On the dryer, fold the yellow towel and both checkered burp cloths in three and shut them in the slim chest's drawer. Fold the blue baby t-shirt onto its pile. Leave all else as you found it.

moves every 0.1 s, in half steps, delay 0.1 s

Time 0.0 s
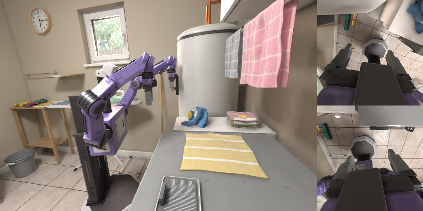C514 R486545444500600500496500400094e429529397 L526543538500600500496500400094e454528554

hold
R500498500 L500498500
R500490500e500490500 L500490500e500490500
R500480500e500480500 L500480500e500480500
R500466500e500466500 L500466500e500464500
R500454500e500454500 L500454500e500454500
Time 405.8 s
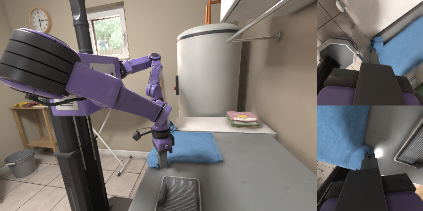C514 R498591371499600505529505405003e454496311 L509580451532594489550473417003e495482526

L489474457521548500500
L490480455520550497500e520474445
L491484454520550497500e520480445
L491488454518550497500
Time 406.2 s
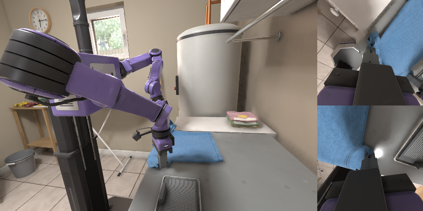C514 R498591371499600505529505405003e454496311 L507576444530595491527482405003e498477518

L491490452518550497500
L492494450518550497500
L490494447518552497500
L490496449518550497500
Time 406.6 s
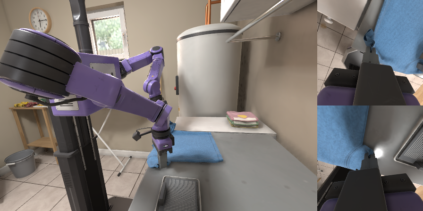C514 R498591371499600505529505405003e454496311 L506575437530595492502491400003e501475509

L490496449516552494500e512496445
L491498452516550494500e511502447
L493502452517550492500
L492506454517550490500
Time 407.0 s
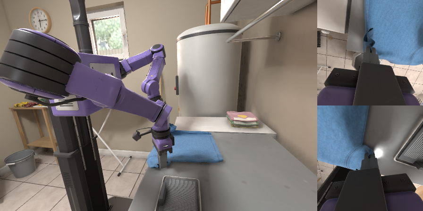C514 R498591371499600505529505405003e454496311 L504574430530595493475500403003e503474500

L492510454515550490500
L492512456515550490500
L494514457515550490500
L493518458515550490500e505514447
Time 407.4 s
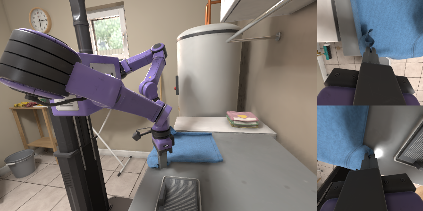C514 R498591371499600505529505405003e454496311 L503576423533594493452510413002e504474491

L493520458515550490500e504516449
L493522460516550488500e504518451
L494520463516550488500e501514452
L494522465518550489500e500516450
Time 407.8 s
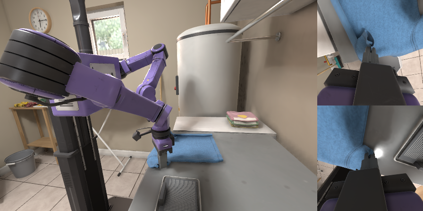C514 R498591371499600505529505405003e453496311 L502578417536593492432520429002e505477484

L493524467518548487500e500516450
L495526467518548487500e498518449
L494528469518548487500e497522451
L497526474516542488500
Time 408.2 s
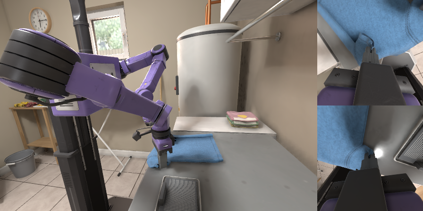C514 R498591371499600505529505405003e454496311 L501582412540591491419531451002e505479476

L497522480513534491500
L500514487508522494500
hold
L499502498
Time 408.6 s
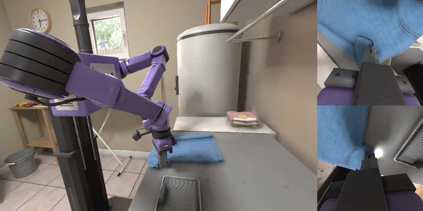C514 R498591371499600505529505405003e454496311 L501585409543590490413538468002e504481472

hold
hold
hold
L496496499502502501500
L492494498503502503500
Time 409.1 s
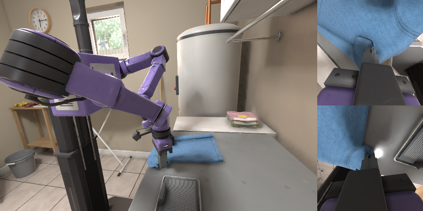C514 R498591371499600505529505405003e454496311 L501585409543590490413538469002e504481472

L485490496505504506500
L479490494505506506500
L473494492506508508500
L471500492506510508500
